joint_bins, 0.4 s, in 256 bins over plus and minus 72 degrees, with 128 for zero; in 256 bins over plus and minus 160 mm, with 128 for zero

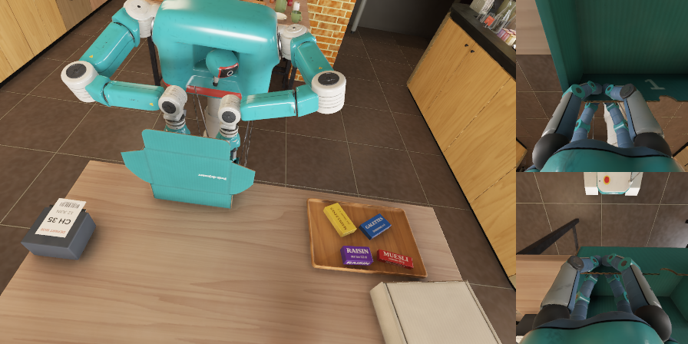R joints 67 32 -67 108 73 -95 40, 378 -76 917, 0 -1 -100, 70 71 0, 4, tips 0 -9 123, 8 0 123, 0 8 123, -8 0 123. L joints 86 39 -90 110 -94 72 44, 378 92 917, -1 -1 -100, 71 -70 0, 2, tips 0 8 123, 9 0 123, 0 -7 123, -7 0 123. Torso joints 479. Base. Camera 1056 166 1636, -66 5 -75, -8 99 13

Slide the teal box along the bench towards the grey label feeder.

131 126 129 109 129 131 112 0 128 128 128 128 128 128 128 128 128 128 128 128 127 123 129 107 133 129 111 0 128 128 128 128 128 128 128 128 128 128 128 128 130 128 128 128
